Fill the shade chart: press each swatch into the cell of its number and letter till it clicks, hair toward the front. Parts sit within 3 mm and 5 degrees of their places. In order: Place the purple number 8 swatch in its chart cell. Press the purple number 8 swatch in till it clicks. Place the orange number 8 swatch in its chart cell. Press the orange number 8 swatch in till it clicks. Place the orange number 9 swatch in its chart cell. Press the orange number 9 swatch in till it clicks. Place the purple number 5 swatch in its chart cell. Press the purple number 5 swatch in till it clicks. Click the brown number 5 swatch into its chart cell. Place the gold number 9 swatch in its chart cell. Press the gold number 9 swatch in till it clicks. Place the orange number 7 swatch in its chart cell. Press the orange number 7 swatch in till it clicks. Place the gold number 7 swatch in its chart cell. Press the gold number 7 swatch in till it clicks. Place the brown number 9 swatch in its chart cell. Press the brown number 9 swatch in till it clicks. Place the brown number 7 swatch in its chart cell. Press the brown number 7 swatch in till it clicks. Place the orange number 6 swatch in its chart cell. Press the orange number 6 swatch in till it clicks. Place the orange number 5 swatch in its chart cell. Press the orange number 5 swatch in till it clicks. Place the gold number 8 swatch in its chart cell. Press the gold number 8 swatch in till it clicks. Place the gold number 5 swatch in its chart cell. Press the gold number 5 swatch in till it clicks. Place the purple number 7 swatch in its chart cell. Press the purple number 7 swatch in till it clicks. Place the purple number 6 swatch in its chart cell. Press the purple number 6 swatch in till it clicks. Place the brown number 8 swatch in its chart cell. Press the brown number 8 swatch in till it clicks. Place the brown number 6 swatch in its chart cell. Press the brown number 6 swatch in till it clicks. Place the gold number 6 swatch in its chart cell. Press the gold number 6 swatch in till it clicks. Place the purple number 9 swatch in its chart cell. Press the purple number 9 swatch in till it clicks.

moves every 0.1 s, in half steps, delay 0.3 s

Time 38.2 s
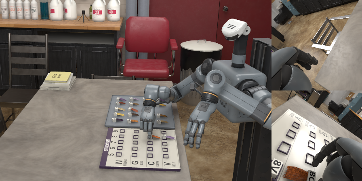C522 R520719657499599484471485405016t517524624i526569625m506544575r487540567e566706763 L558667550499600499555501584096t517513622i529394623m506393625r482393621e651663553

Rt501509497i499494497m500500497r500500497
Rt501511497i499492497
Rt501513497i499491497m500500497r500500497
Rt501510498i500494499
Rt501503500i500498500m500500501r500500501
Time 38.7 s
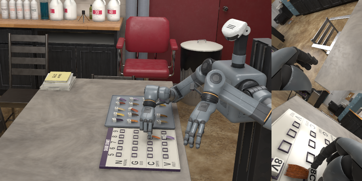C522 R520720658499599484471485405011t516526623i525564624m506544572r487540564e566706763 L558667551499600499555501584096t517513622i529394623m506393625r482393621e651663553

Rt500499500i500501500
Rt500498500i500501500
R500502500t500497500i500502500
Rt500497500i500503500
Rt500497500
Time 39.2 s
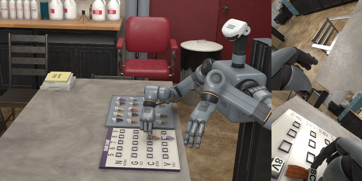C522 R520720657499599484471484405012t516526624i525565624m506544573r487540564e566706763 L558667550499600499555501584096t517513622i529394623m506393625r482393621e651663553

Rt501496500i500501500
hold
R500504500
R500506500t501502501i500500501m500500502r500500502
R500506500t500508501i499494501
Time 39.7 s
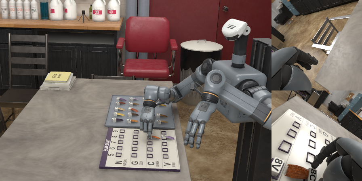C522 R520720657499599484471484405017t517523623i525568624m506544573r487540564e566706763 L558667550499600499555501584096t517513622i529394623m506393625r482393621e651663553

Rt500501500i500499500
R500506500t500507499i499494499m500500499r500500499
Rt501512497i499490497m500500497r500500497
Rt501514497i499488497
Rm500500497r500500497
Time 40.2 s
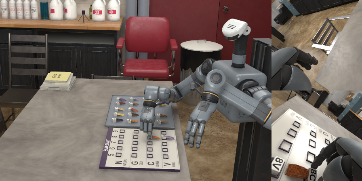C522 R520720657499599484471484405013t517525624i525565625m506544574r487540566e566706763 L558667551499600499555501584096t517513622i529394623m506393625r482393621e651663553

Rm500500497r500500497
Rm500500497
Rm500500497r500500497
hold
Rm500500497r500501497
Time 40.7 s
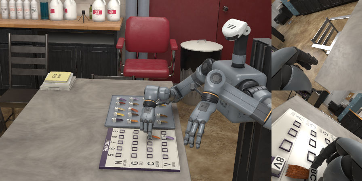C522 R520720657499599484471484405010t516527623i525564625m506544568r487540560e566706763 L558667550499600499555501584096t517513622i529394623m506393625r482393621e651663553

hold
R500502500
R500492500i499489496m500501498r500501499
R500478500502500501500
R500466500506502500500
R502464501513506500500
R501472498517506500500
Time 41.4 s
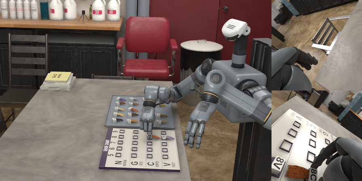C522 R520717657499599485471486405010t515528623i525564625m506545564r487542557e565705763 L558667550500600499555501584096t517513622i529394623m506393625r482393621e651663553

R501484498517506500500t504511498m500500499r500501499
R498492499
hold
hold
hold
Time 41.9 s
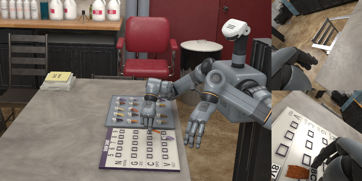C522 R520712658499600497467496406011t516527624i525564624m506545564r486543556e558701759 L558667550499600499555501584096t517513622i529394623m506393625r482393621e651663553

R501518498500496500500
R501534496500494500500
R501536498
R500526500
R502518501
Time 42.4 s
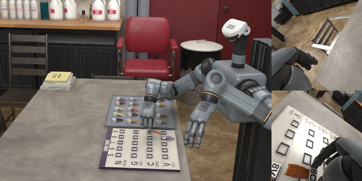C522 R520715657499600497469496405011t517527624i525564624m506545563r486543556e559701759 L558667550499600499555501584096t517513622i529394623m506393625r482393621e651663553

R500512500t501509498i499492498
R500508500t501503499i500497499
Rt500499500i500501500
R502502501i500501500
R500496500t500498500i500502500
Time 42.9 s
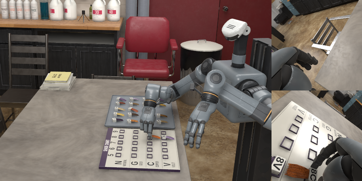C522 R520720657499600496469496405011t516527623i525564625m506545563r486543556e561703760 L558667550499600499555501584096t517513622i529394623m506393625r482393621e651663553

R500482500t500497500i500502500
R499470497t501494500i501505500m500500502r500499502
R491478476t501494500i501506500m500499506r500499505
R484494454t501496500m500498507r500499505
R486506461m500499507r500499505
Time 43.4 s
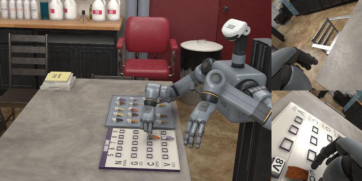C522 R520717657499600496469496405017t516523624i525568625m506545564r486543557e559702759 L558667550499600499555501584096t517513622i529394623m506393625r482393621e651663553

R493512483i500501500m500500506r500499505
R499516497r500499504
R500522500r500499503
R498532499t500501500r500499502
R498538499
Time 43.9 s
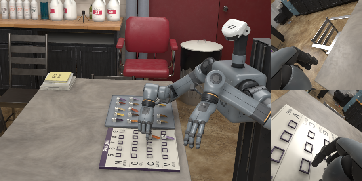C522 R518717650499600496469496405023t517519623i526573625m506543574r487541565e556701752 L558667550499600499555501584096t517513622i529394623m506393625r482393621e651663553

R497540501
Rt500502501
hold
Rt500502501
R497536501t500503501
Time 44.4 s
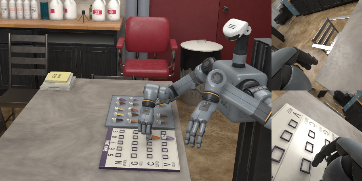C522 R518717650499600498469497405023t517518623i526573625m506544574r487540567e555701752 L559667551499600499555501584096t517513622i529394623m506393625r482393621e651663553

R499522502
R499508504
R499486502t500503501
R499466504
R494452517t499500500
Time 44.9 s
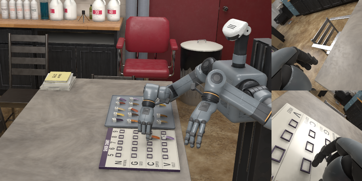C522 R518717650500600498469498405023t517519624i526573625m506544574r487540567e555701752 L558667551499600499555501584096t517513622i529394623m506393625r482393621e651663553

R487452536t500498499
R475462559500498500500
R467472575500494500500
R463482587500490500500
R459488592500488500500
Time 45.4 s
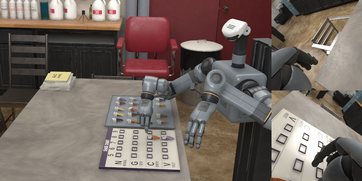C522 R515707657499600497470496405022t517520624i526573625m506544574r487540567e554697757 L558667550499600499555501584096t517513622i529394623m506393625r482393621e651663553

R459492594500486500500
R459496594500484500500e520488539
R459504594501484498500e519490532
R459508592503482499500e514488528
R464510585502482501500
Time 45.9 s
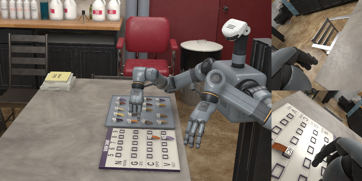C522 R504703682499600496482496402022t517519623i526573625m506544574r487540567e559693770 L558667550499600499555501584096t517513622i529394623m506393625r482393621e651663553

R469512572500482500500
R476514555500484500500
R482516538500488500500
R490516524502492501500
R494514511502494501500
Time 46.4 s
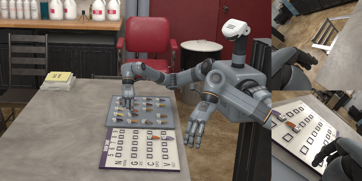C522 R496706703500600496498496400022t517519623i526573625m506544574r487540567e562690776 L558667551499600499555501584096t517513622i529394623m506393625r482393621e651663553

R499508504
hold
hold
R502522501
R502542501
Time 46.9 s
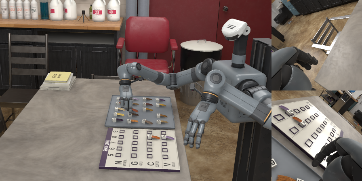C522 R494709707500600496503496400022t517519623i526573625m506544574r487540567e562690776 L558667550499600499555501584096t517513622i529394623m506393625r482393621e651663553

R502550501
R502544501
R502536501
R500526500t500503500i500498500
R500516500t500508500i499493500
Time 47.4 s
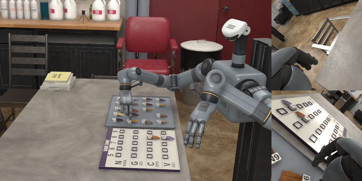C522 R495719707500600496503496400022t517519623i526573625m506544574r487540567e564693776 L558667550499600499555501584096t517513622i529394623m506393625r482393621e651663553

R500510500t500512500i499489500
Rt500511500i499489500
Rt500501500i500498500
Rt501504499i500495498m500500499r500500498
R500502500t501509497i499491496m500500497r500500497
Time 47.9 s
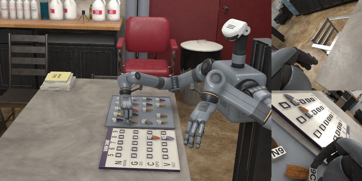C522 R495723707500600496503496400011t516527624i525565625m506544574r487540567e565695775 L558667550499600499555501584096t517513622i529394623m506393625r482393621e651663553

hold
Rt502512497i499489497m500500497r500500497
R500498500m500500497r500500497
R503486497m500500497
R507470492500502500500i499489497m500500497r500500497
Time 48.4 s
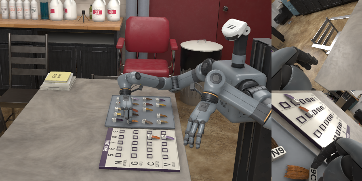C522 R495723707500600497503497400010t516528623i525564624m506544571r487540563e565695775 L558667550499600499555501584096t517513622i529394623m506393625r482393621e651663553

R517456476500504500500
R531452460500506500500m500500497r500501497
R546456440500510500500
R555464426500516500500
R563474418500520500500m500501498r500501499
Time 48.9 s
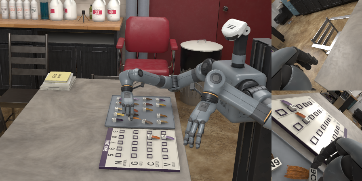C522 R500714700500600497499497400010t516528623i525564625m506544567r487541559e565693776 L558667550500600499555501584096t517513622i529394623m506393625r482393621e651663553

R563484418499522497500
R559494423498522499500
R550502435498522499500m500500499r500501499
R539508448498520499500
R528512463500518500500
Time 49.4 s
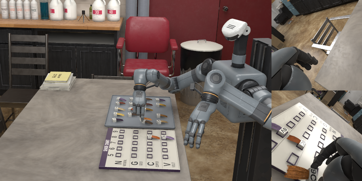C522 R514709681499600497482497402010t516528623i525564625m506545564r487542557e564696773 L558667550500600499555501584096t517513622i529394623m506393625r482393621e651663553

R518512479500514500500
R510512489500508500500
hold
hold
hold
